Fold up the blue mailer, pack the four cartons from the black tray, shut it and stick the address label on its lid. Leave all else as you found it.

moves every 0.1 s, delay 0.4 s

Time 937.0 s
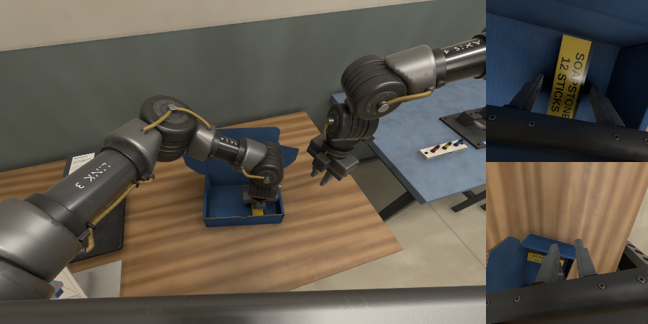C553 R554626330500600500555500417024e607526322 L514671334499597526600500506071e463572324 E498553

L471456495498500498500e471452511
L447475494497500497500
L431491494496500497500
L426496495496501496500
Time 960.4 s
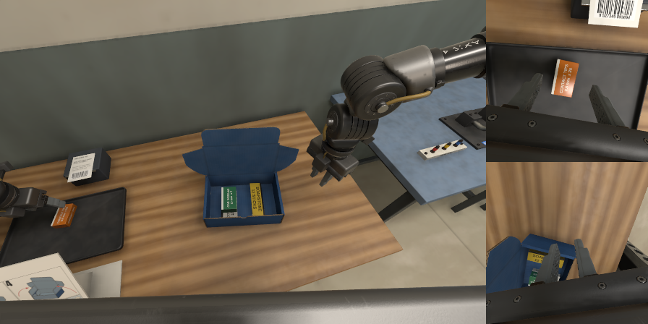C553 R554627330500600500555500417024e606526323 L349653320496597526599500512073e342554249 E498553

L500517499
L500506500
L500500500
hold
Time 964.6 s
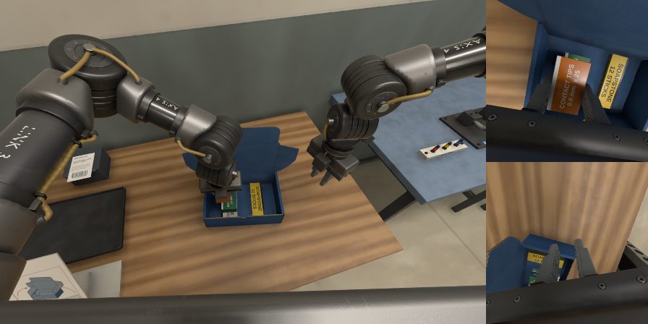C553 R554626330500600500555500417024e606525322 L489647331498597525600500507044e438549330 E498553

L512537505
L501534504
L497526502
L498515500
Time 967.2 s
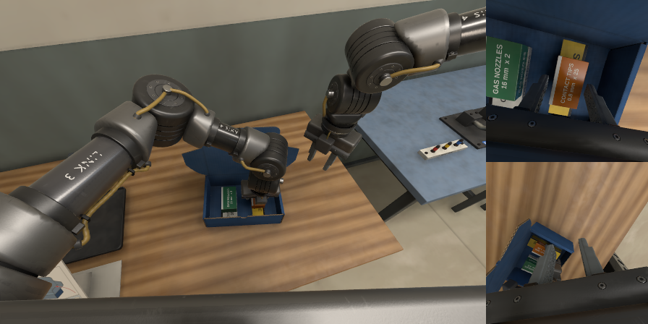C553 R552613337500600500579500438036e604516320 L513660334498597526600500506056e463561326 E498553

R443489519500480500500e445494511 L435493493496503496500e424491502
R440499514500484499500e438498512 L437493493496503495500e420494496
R442503512500487499500e439501509 L438493493496503495500
R449505509500490500500 L438493492496504495500
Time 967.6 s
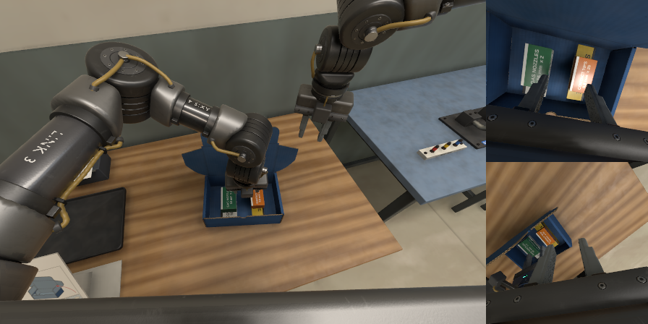C553 R542597346500600500597500475036e593505319 L501646332502597525600497503056e447550330 E498553

R460503507501492500500 L439491493497506496500
R477502504 L445486498499513497500
R491501501 L455481503502521498500
R500500500500500501500 L470478509504527499500
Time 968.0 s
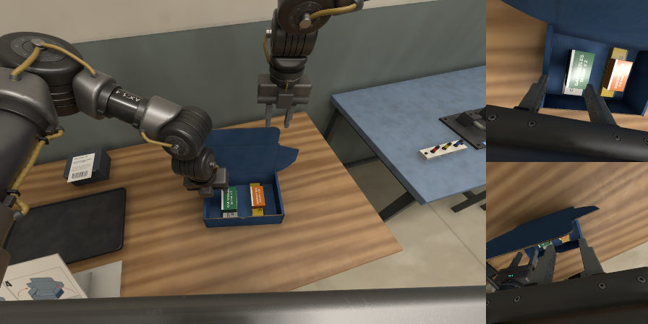C553 R520595352501600499600499499036e571504323 L477643329510598520600490500056e417547328 E498553

L482477512505530501500e470484479
L489477515506532501500e481483484
L492478515506532501500
L493479514506532501500
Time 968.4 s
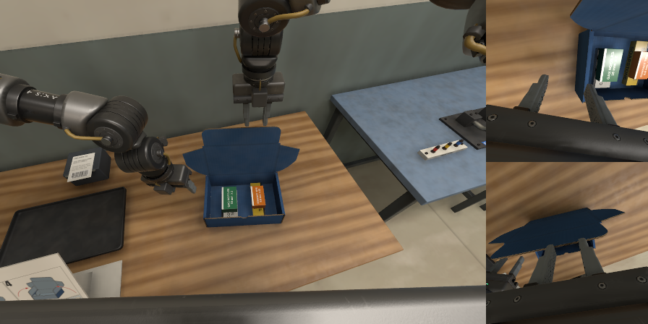C553 R509596354501600500600499506036e560506323 L455638328517597516597485483056e388545316 E498553

L493477514507531501500
L494478515507532501500
L496479516506532501500
L503482519505532501500
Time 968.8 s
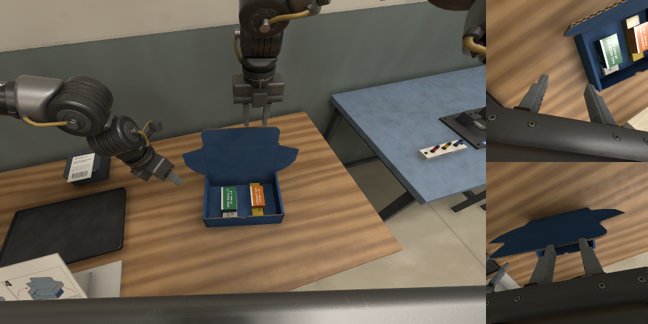C553 R509596354500600500600500507036e560506323 L448629333523596515582489443056e377539309 E498553

L510486522504532500500e514489509
L518491525502530500500e524489517
L520494525501526500500
L515497516501516500500
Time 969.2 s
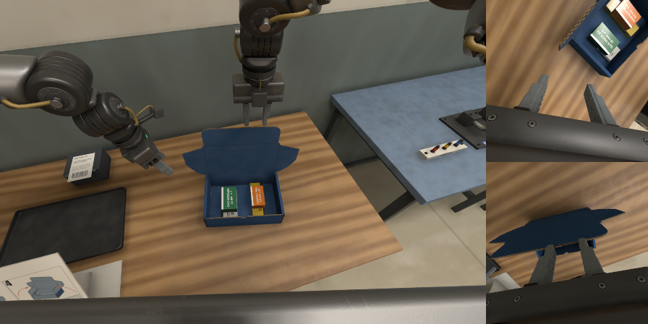C553 R509596354500600500600500507036e560506324 L446620339528595512551497414056e374535305 E498553

hold
L501500500500501500500
hold
hold
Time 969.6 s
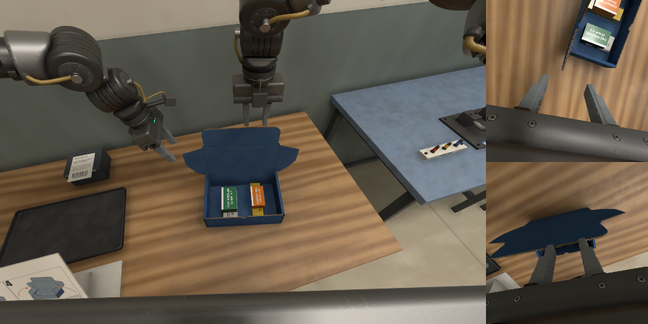C553 R509596354500600500600500507036e560506323 L452616348531595504512500401056e382531311 E498553

hold
hold
hold
R500500500
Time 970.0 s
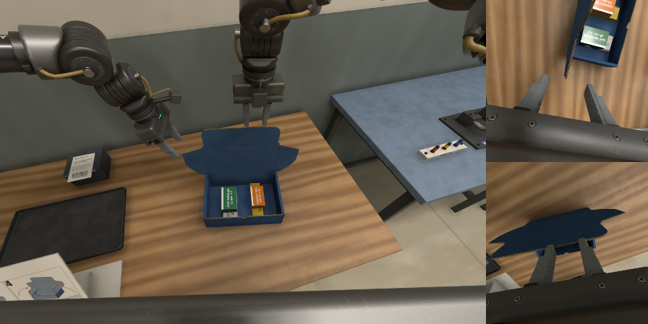C553 R509596354500600500600500507036e561506324 L453616350531595502506500400056e385531312 E498553

hold
R501500500
hold
hold
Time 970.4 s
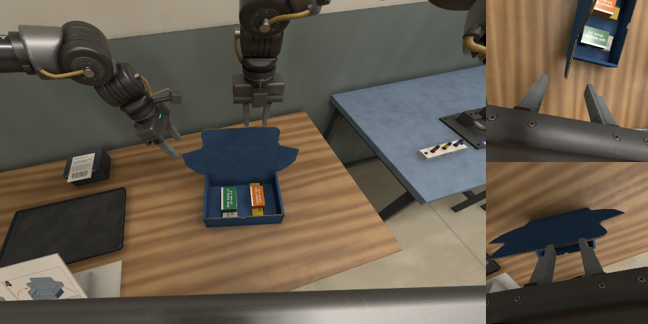C553 R509596354500600500600500507036e560506323 L453616350531595502506500400056e384531312 E498553

hold
R500504501 L500499500500500500481
R501509502
R501511502500501500500
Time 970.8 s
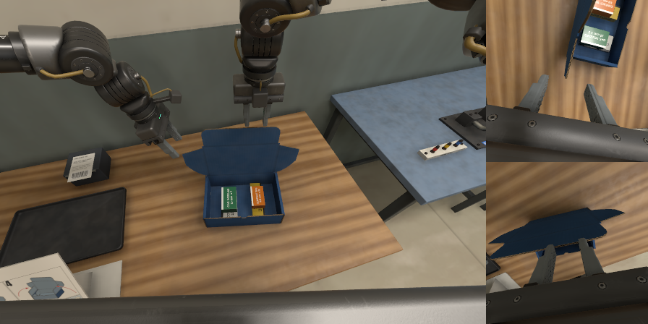C553 R509596354500600500600500506036e560506323 L453616350531595502506500400056e384531312 E498553

R501509499
R501507492
R501509485
R501511479
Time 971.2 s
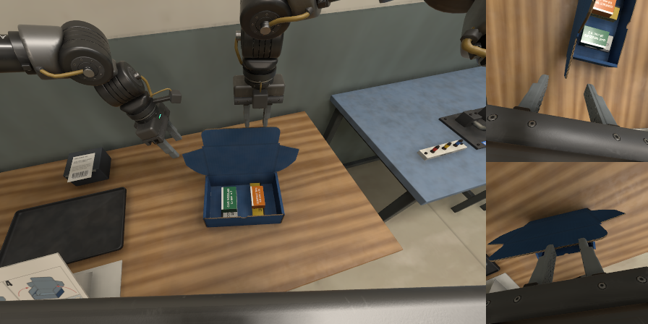C553 R509598354500600500600500506036e560507324 L453616350531595502506500400051e384531312 E498553

R501513477
R501516477
R501519479
R501524482
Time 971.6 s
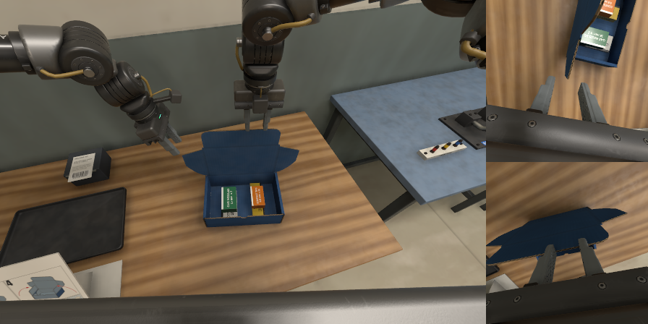C553 R510599352500600501600500506036e562508325 L453616350531595502506500400037e384531313 E498553

R501527486
R501528489
R501527489
R500528491e496514506
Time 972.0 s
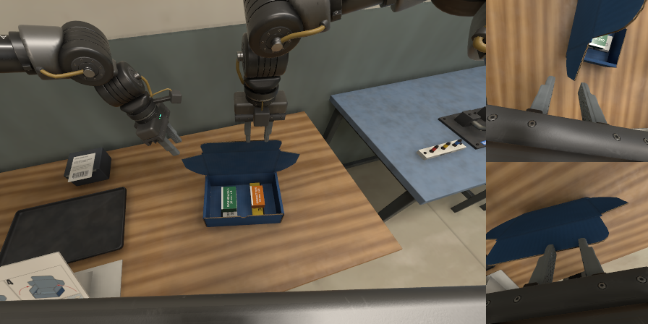C553 R510601343500600501600500505036e565508326 L453616350531595502506500400037e384531313 E498553

R500528494e494515506
R500525502e495516506
R500518506500499500500 L500501501
R504497502500498500500
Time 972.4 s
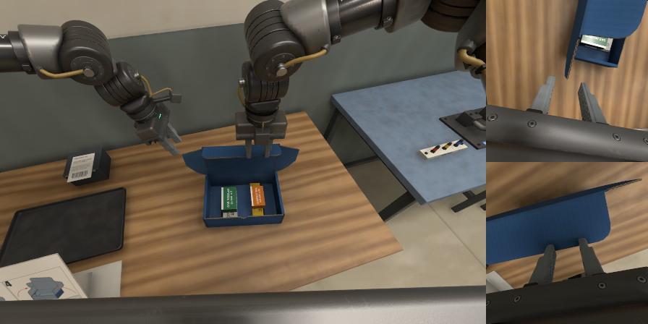C553 R511610337500600500600500505036e565513327 L453616350531595502506500400037e384531312 E498553

R509475493500495500500
R515459487501490500500
R521455487501485501500
R526466497502478503500
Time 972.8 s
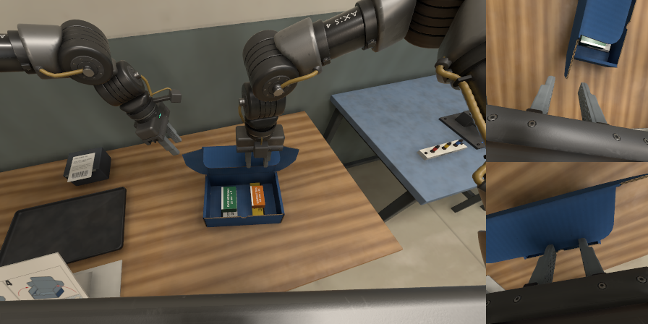C553 R511619337500600500600500506036e564519330 L453615350531595502506500400037e384531312 E498553

R528481508502472505500
R529494516502469505500e539495491
R529498518502468505500
R528499517503469505500
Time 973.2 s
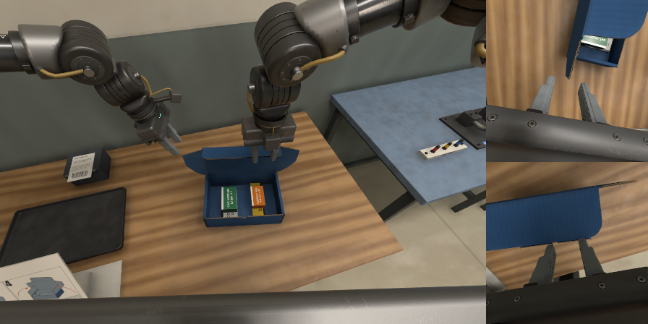C553 R516606333500600501598500518036e571509325 L453616350531595502506500400037e385531312 E498553

R528499516503468505500
R528499517503468505500
R528501517503468506500
R526505518504469506500e528507491
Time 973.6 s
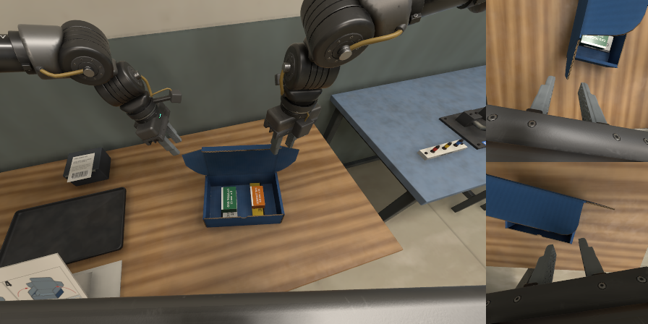C553 R527602338492600502583505555036e586506321 L453616350531595502506500400037e384531312 E498553

R523511517505469506500e523510494
R516520518506469507500e519519500
R510530517507470508500e519534506 L500501499
R503540515506475507500 L505511500
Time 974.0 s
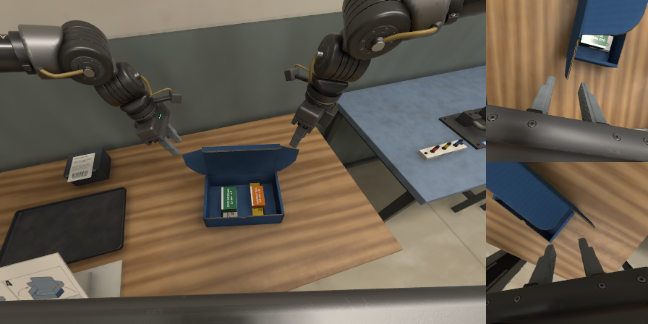C553 R537601345484599501552508585036e600508318 L453616350531595502506500400037e384531312 E498553

R497544512505481506500 L510521500
R491542506503489504500 L513527501501500500500
R488534502 L511525500
R490520499 L507516499
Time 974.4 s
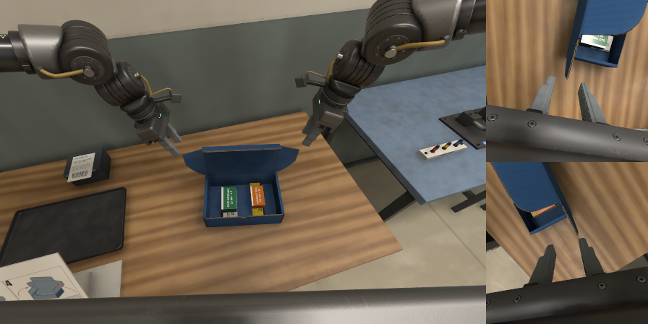C553 R545609352474597499512504599036e608516318 L453616350531595502506500400037e384531313 E498553

hold
hold
hold
hold
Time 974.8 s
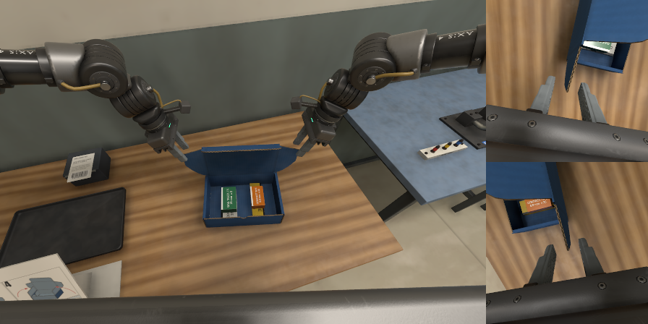C553 R542625355469595498494500600036e608528322 L458625350531595503506501400037e387537315 E498553

R500500500500500500464 L500500500500500500463
R500500500
hold
L500500500
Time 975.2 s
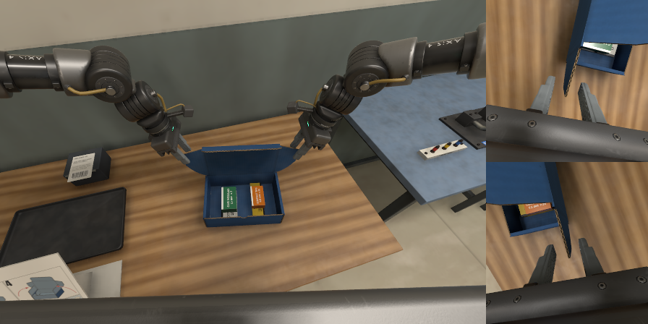C553 R541627355469595499494499600036e607530323 L458626350531595503506501400037e388538316 E498553

hold
hold
R500500499500502500500 L500500499500498500500
R500500499500505500500 L500501498500494500500
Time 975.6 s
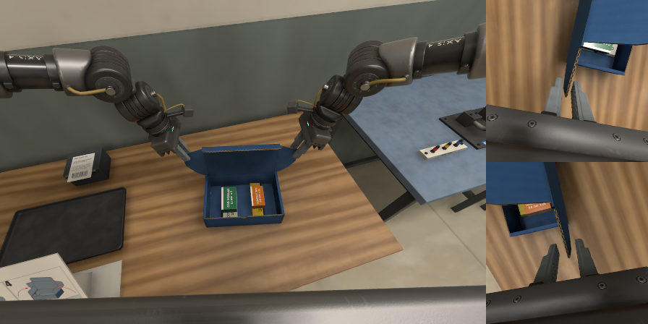C553 R541627355469595499494499600019e607530323 L458626350531595503506501400008e388538316 E498553

R500500496500512500500 L500501495500487500500
R499500492500521500500 L501501491499479500500
R498500488500529500500 L503501487499471500500
R496500486500534500500 L505501486500466500500e503498501
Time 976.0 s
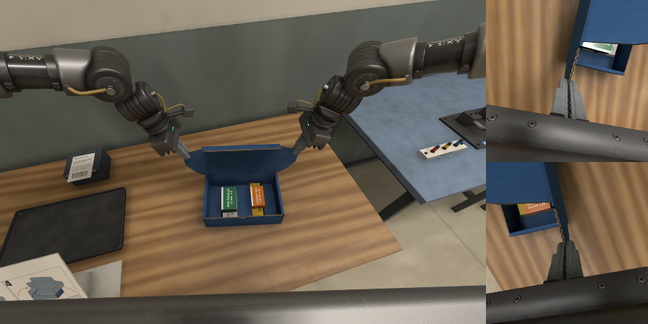C553 R541627355469595499495499600002e607530323 L458626350531595503507501400002e388538316 E498553

R494500486500535500500 L507501486500465501500e511497506
R492500486500536500500 L509501486499464501500e518495510
R491500487499536500500e479494509 L510501488499464500500
R489500488499536500500e471492512 L512501489499465500500
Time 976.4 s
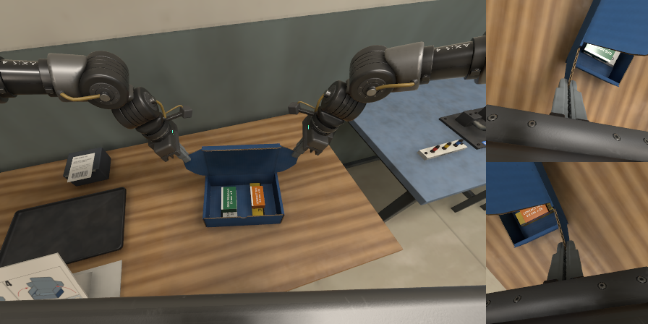C553 R541627352470595507520499598002e610531322 L459626347529595511532501405002e386539315 E498553

R488500490500535500500e464491514 L513501491499465500500
R487500491501535501500e458491514 L514501492500465500500
R486500493501535501500 L515501494501465500500
R486500495502535501500 L515501496502466499500
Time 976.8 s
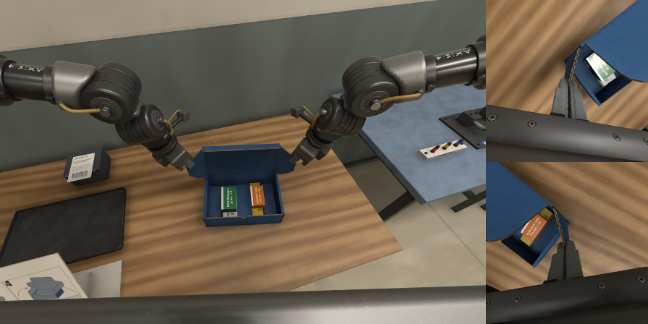C553 R538627346476595521564499577002e608531323 L462626341521595524573501432002e391537318 E498553

R487500497502532501500 L514501498502468499500e554482509
R488500498501528501500 L512500500501472500500e549481505
R492500499501520501500 L508500500501481500500e533488502
R496500500 L504500500501490500500
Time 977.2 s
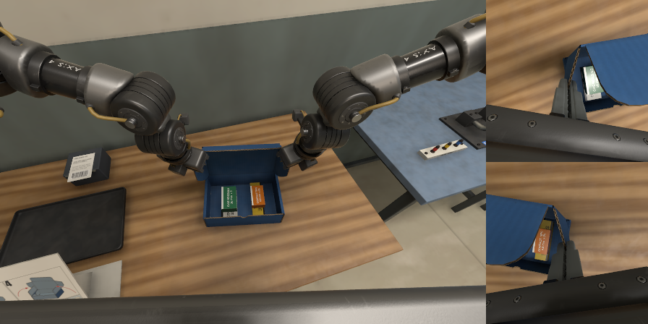C553 R533627342488594531592499539002e592527328 L468626338508594532596501473002e408534324 E498553

L501500500
R500499501500501500500 L500500500500499500500
hold
L500500500
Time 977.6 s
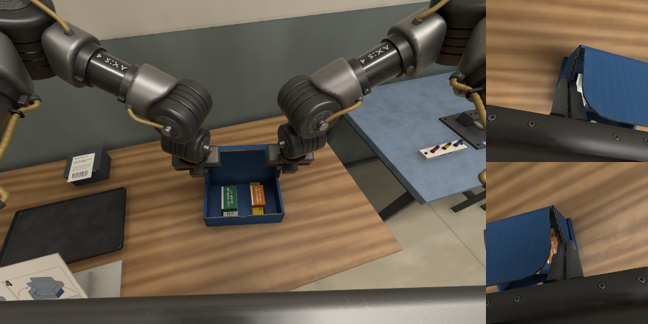C553 R528627341499594535600500502002e575525331 L472627338496594534599500510002e426529327 E498553

R501499500500500500540 L500500500500500500540
R501499500500496500540 L500499500500504500540
R500498499500493500540 L500499500500507500540
R499498499500494503540 L502498500501507497540
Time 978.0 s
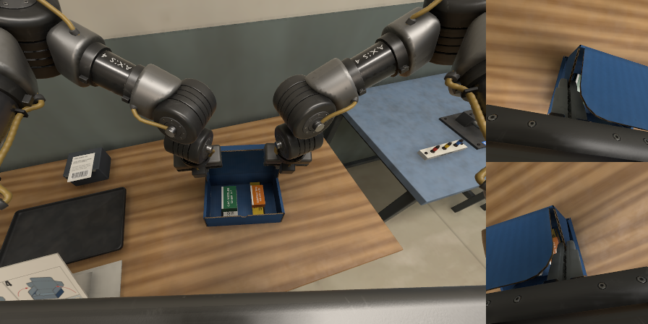C553 R528627342500594535600500500002e574525331 L473627338495594534599500513002e427528327 E498553

R497498499500495506540 L504498499501505494540
R492498498499495513540 L508497499501505487540
R488496497499493520540 L512496498501507480540
R486492496498490527540e579530482 L513493498501510473539
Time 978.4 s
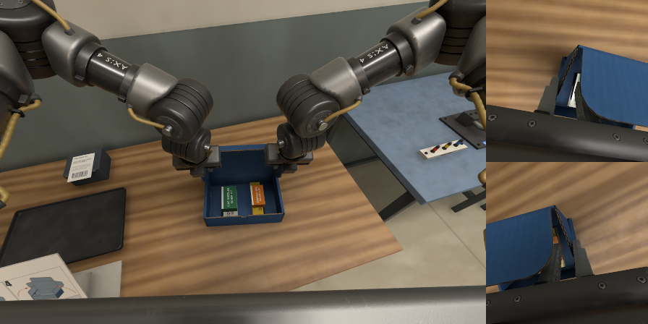C553 R528626341498594535600500506026e576525331 L473626338498594534600500507033e425529327 E498553

R487489495498488531530e588541472 L513490497501511468500
R489485496497488534500e586548463 L511485497501512466500
R492482496496488535500e575548458 L508482496500512466500
R496480497494489534500 L504480498497511466500
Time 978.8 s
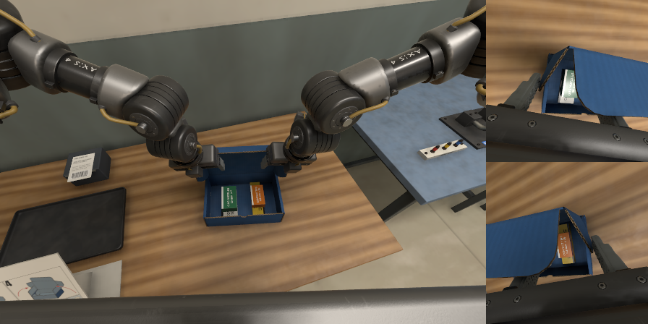C553 R525625341476592532597520514081e590529329 L476625338519592535598480498086e413532325 E498553

R500480499490490533500 L500480499493509466500
R504483504483493528500 L496483504486506469500
R506490509475496522500 L493490508479504475500e486517483
R503498513469498513500 L495499513471502484500
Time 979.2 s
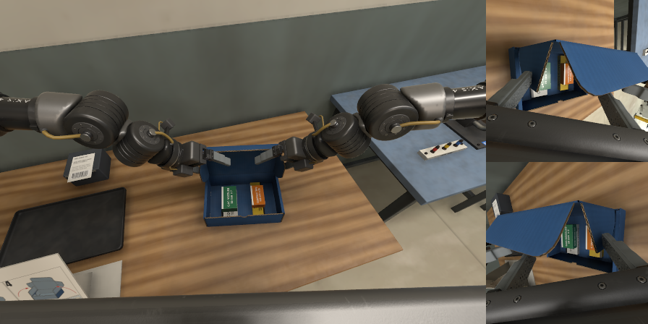C553 R521620339435574521576560525104e621545317 L480620336561574528579441484104e380550312 E498553

R500509517466500505500 L498508517467501492500
R498522523465500500500 L500522523465500496500
R497531527468500498500 L500531527468500498500
R497525519479500499500 L500525520479500499500
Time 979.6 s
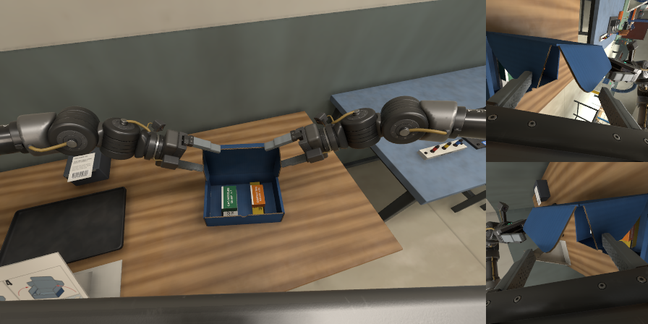C553 R523614341413550499549586510104e633556308 L478614338586550510550414496104e366562299 E498553

R497512508491500499500 L501512509
hold
hold
hold
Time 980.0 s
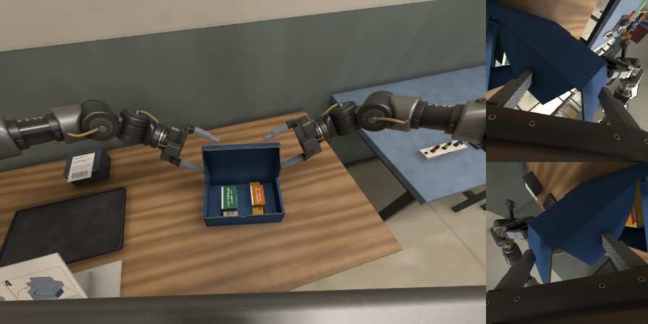C553 R522622350413544478549583472104e623562315 L477622347589545489546418534104e374566305 E498553

hold
R498506496497500500500 L504506495497499499500
R498509489495499500500 L506509488495499499500
R498509483500499500500 L506509482499499499500
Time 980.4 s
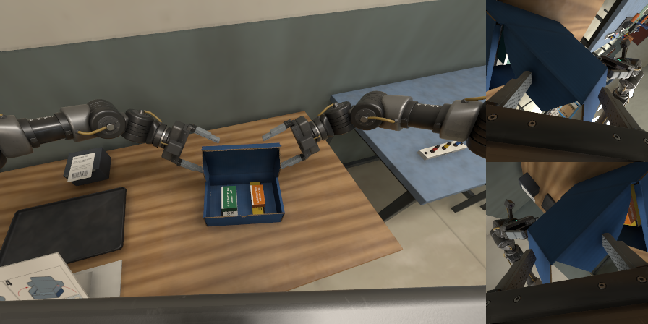C553 R522624351413544476549581469104e619564318 L477624348589544487546419537104e377568308 E498553

R499507480507500501500 L504506481507500500500
R500508478514500501500e517500487 L504508478514500501500
R501509478516500501500e517500487 L503510477517500502500
R501511478518500501500e516501487 L503512477517500502500
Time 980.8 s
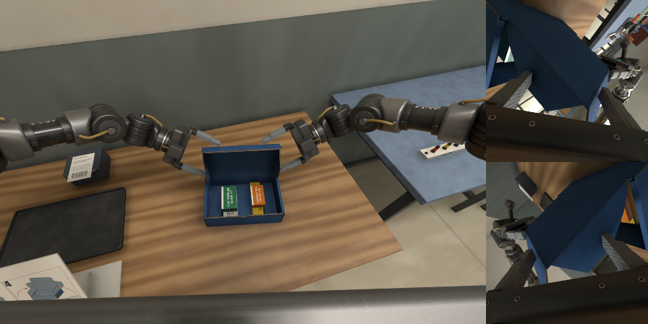C553 R522626348413543474550580466104e619565317 L478626345589543486545420540104e377569307 E498553

R501513478517500501500 L502514478517500502500
R501515478515500501500 L502516478515500501500e491507488
R502515479512500500500 L502517479512500501500
R507507481510500491500 L501516480
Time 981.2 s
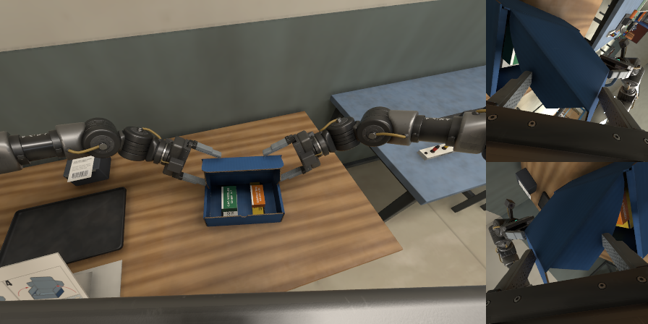C553 R522629341413546482549585481104e625565314 L479628338589546494546415525104e372571303 E498553

R513497483509499482500 L499515483503500500500
R515489482506499475500 L497513486
R515489478503499471500 L495512488502500500500
R509490477502500469500 L494509491503500501500
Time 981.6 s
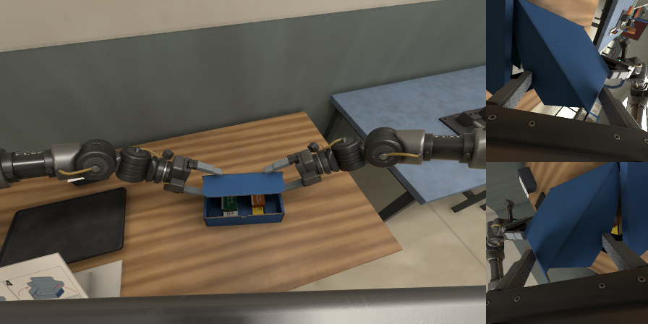C553 R523635332413549491549587499104e630568308 L480634329588547503547412509104e369574298 E498553

R504491477502500468500 L495508494504500501500
R496492478502500468500e431447544 L497507497503500502500
R489493478502500468500e407446546 L500507499501500503500
R476496477502500469500e381449541 L501508500499500506500
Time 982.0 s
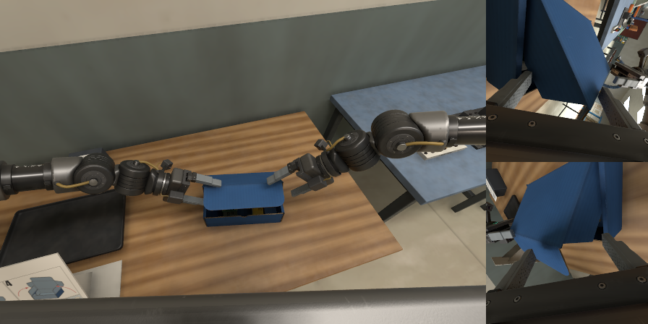C553 R529631324434575495575566505103e630556310 L479639324588547504547412506104e367578295 E498553

R466499477502500471500 L502509501499500508500
R461510481501500476500 L502509501499500507500
R464518485501500483500
R477516490500500491500 L500507501
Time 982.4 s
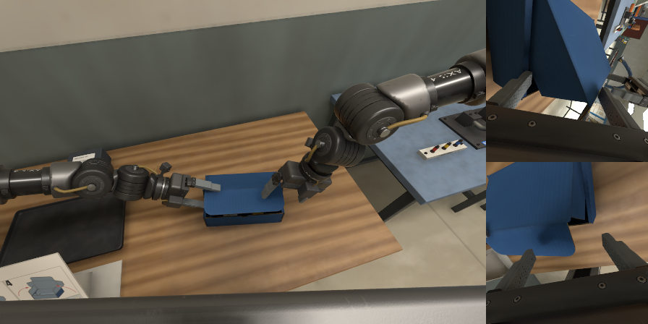C553 R527628315470595498595530507103e607537325 L478641323587549506549413503104e366578293 E498553

hold
R500501501
R501500501500500500500
hold
